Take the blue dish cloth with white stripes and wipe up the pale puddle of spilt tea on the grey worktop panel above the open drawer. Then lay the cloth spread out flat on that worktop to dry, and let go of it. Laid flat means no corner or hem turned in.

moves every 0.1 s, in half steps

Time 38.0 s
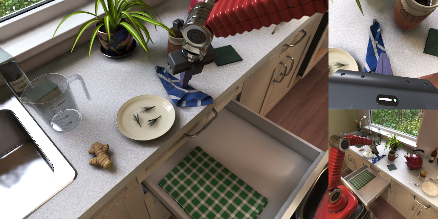C550 R503652399486595528592502539000

R502502500500500500510
R508502506500500500509
R512502512500500500521
R511502514
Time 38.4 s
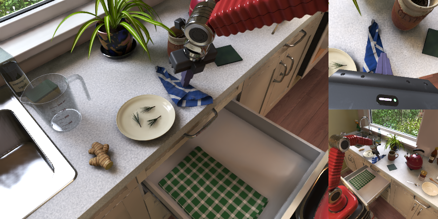C550 R504652401486595528592502539000

R506502512500500500533
R504502510
R502502510500500500538
R502502510
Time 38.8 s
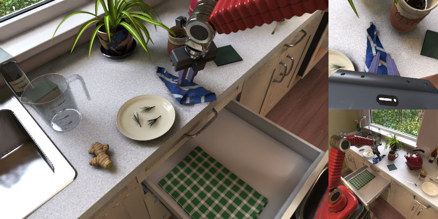C550 R505652403485595528592503539028

R504502510500500498535
R504502510
R502502510500500500529
R498502504
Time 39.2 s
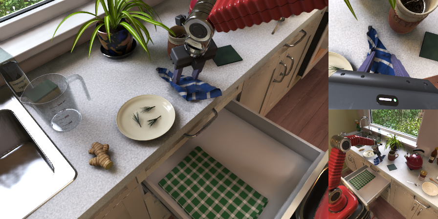C550 R505652405486595528592502539064

R492502498500500500524
R490502494
R490502494500500500519
R488502494
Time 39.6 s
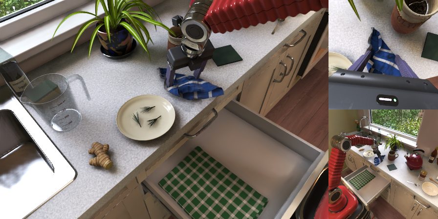C550 R502652404486595528592502539096

R488502492500500500516
R486502493
R486502495500500502516
R486500493
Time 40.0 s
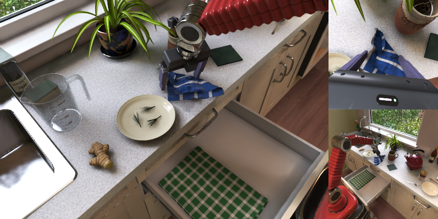C550 R500652403486595529592502539121

R488502494498500502509
R486502495
R486502493
hold
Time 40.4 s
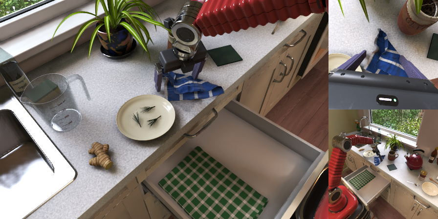C550 R497652402486595529592501539126

hold
hold
hold
R498488498
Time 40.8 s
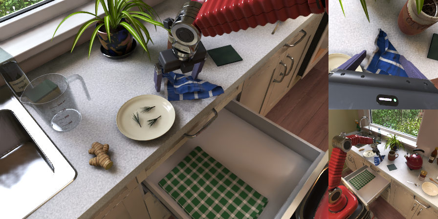C550 R497652401487595529592501539126

R498474496500498502460
R494466494502492502460
R492470488504486502460
R487480484504478502500
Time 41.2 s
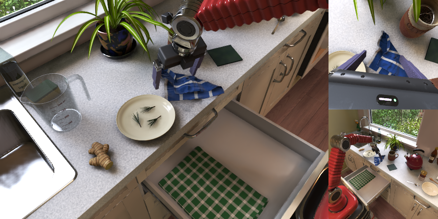C550 R495646400483594529589502546122

R485488481506472502500
R485496479506470500460
R485498479508470500460
R483498481508470502460
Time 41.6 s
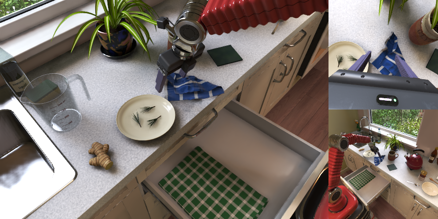C550 R492645396476593529576499564086

R485498481506472502460
R487498482504478502460
R492498488504484502460
R496498494502492500460
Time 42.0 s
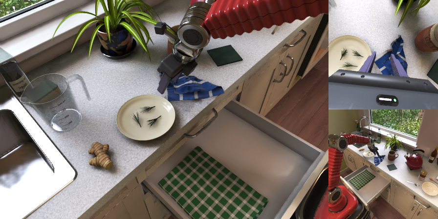C550 R490646393471591528566498575050

R500498498500498500460
R500498500500500500460
R500496500500500500464
hold
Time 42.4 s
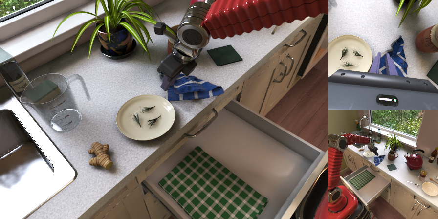C550 R489646392471591528566498575014

hold
R502498500
R502500500
R504506498
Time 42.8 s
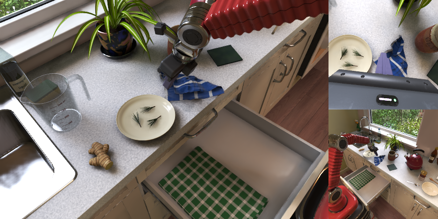C550 R490646392471591528566498575000

R506516496
R506520496
R504520498
R502516498
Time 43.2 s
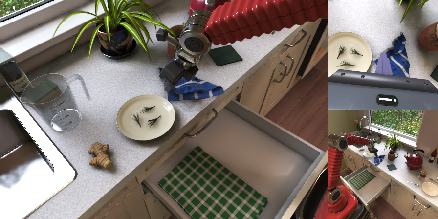C550 R491650392471591528566498575000

R502514500500500502510
R502508500
hold
hold
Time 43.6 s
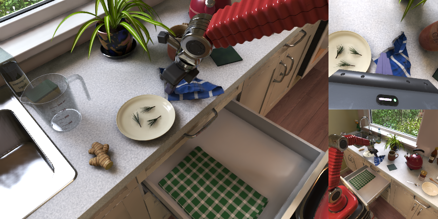C550 R491652392470591528566498575000

hold
hold
hold
hold
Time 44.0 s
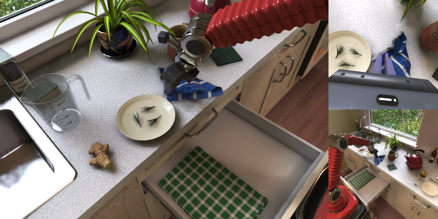C550 R491652392470591528566498575010

R500502500498500498512
R504502502
R508502506500500500516
R506500510
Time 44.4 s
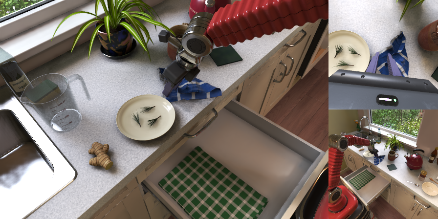C550 R492652393470591528566498575034

R500500510500500500516
R498502510
R498500508500500500516
R498500510
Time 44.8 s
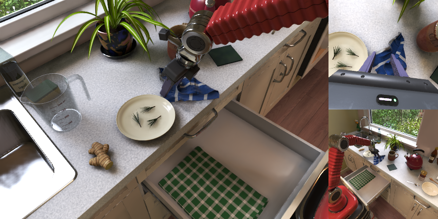C550 R491652395470591528566499575059

R498500510500500498517
R498500510
R498500510500500500517
R498500510
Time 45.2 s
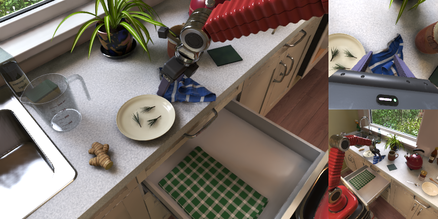C550 R491652397470591527566499575085

R496500508502500500516
R496500508
R498500508500500500516
R502500510
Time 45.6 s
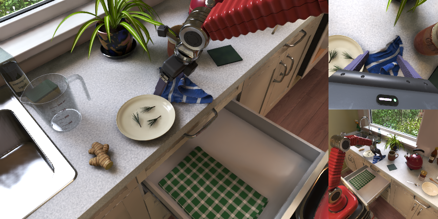C550 R490652399470591527566499575109

R508500512500500498517
R510500512
R510500512502500500508
R510500512
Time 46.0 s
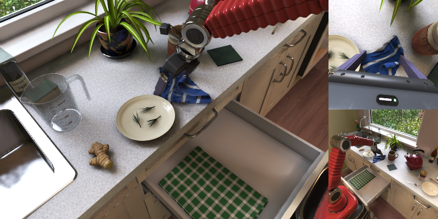C550 R492652401470591528566499576126

R512500510
R508500508
hold
hold
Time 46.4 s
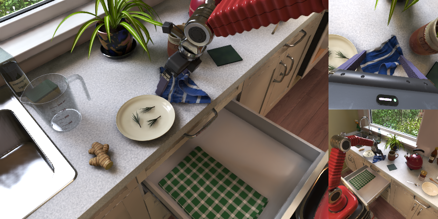C550 R493652403470591528566499576126

hold
R502488500
R502476500500502498490
R500464496500504498460
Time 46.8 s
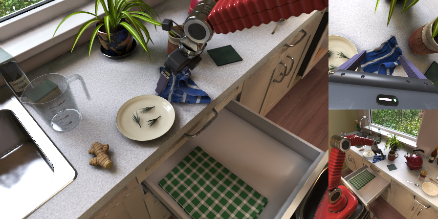C550 R493650403470591528566499575126

R502462492498506498460
R504470490496508496460
R504484488496512494460
R503494484494514494460
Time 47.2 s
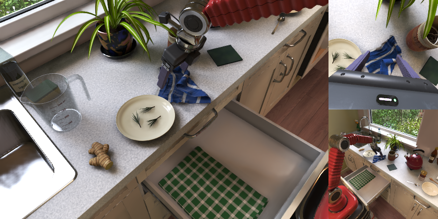C550 R494644401475593527571498571099

R503498484494516496460
R503498484494516496460
R503500484494514494460
R503500484494514494460
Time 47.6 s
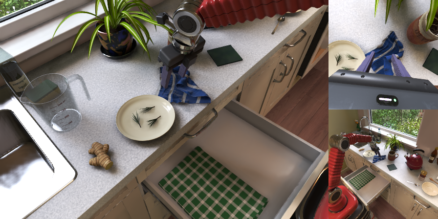C550 R495644397482595525579499561059

R503500484494514494460
R503500486494512496460
R504500488496510496460
R504498492498506498464
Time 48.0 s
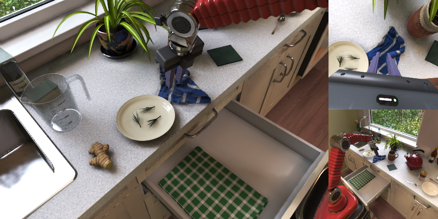C550 R495645394487596523584498555023

hold
hold
R500498500
R500500500
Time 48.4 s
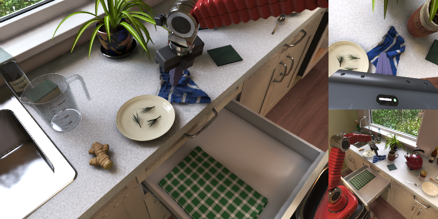C550 R495645394487596523584498554000

R502508494496504498500
R502518488492508496500
R502524490494508496500
R502524494496506498500
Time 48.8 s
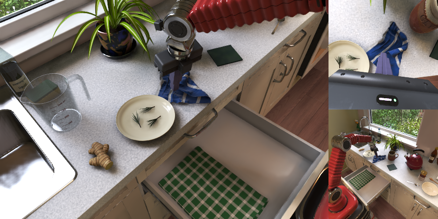C550 R496649392490598520586498550000

R502522496
R500520498498500500510
R500512498
hold
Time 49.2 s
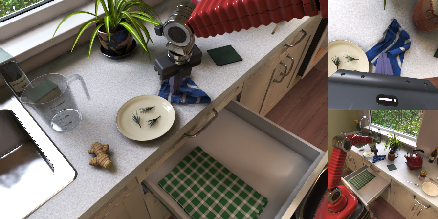C550 R496652392490598519587499550000

hold
R502502500500500500513
R506502502
R510502506500500500516
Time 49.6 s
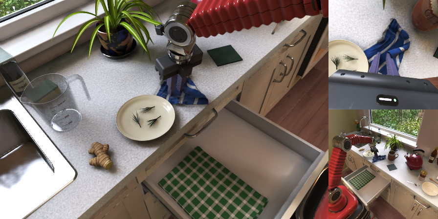C550 R496652392490598519587499550026

R514502507
R514502507500500500516
R514502507
R512502508500500498516
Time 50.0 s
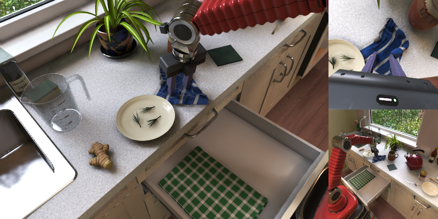C550 R499652394490598519587499550050

R514502507
R514502507502500500517
R514502507
R514502505500500498517
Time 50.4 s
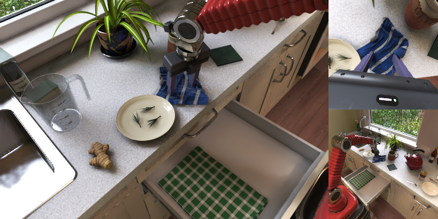C550 R502652395490598519587499550076

R516502507
R514502507500500498516
R516502507
R514502507502500500516
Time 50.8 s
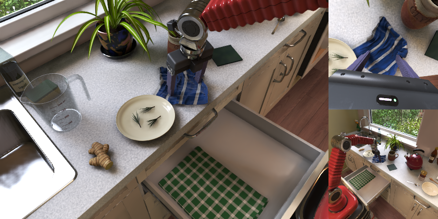C550 R504652397490598519587499550101

R516502507
R514502507500500498517
R514502507
R514502507500500498508
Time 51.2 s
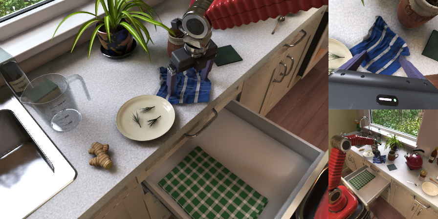C550 R507652398490598518587499550126

R516500507502500498500
R516500507
hold
hold
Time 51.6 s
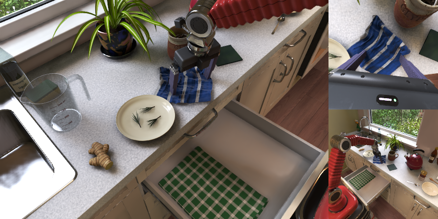C550 R509652399490598519587499550126

hold
R502490502
R504476502502498498497
R504468506502492500500
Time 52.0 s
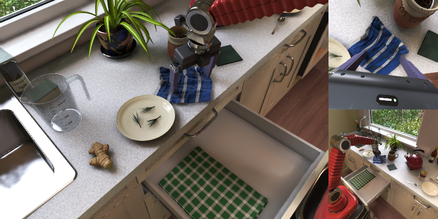C550 R509649400490598519586499551126

R506468508502482502486
R510478512502474502500
R511486516502470502477
R511494518502468502500
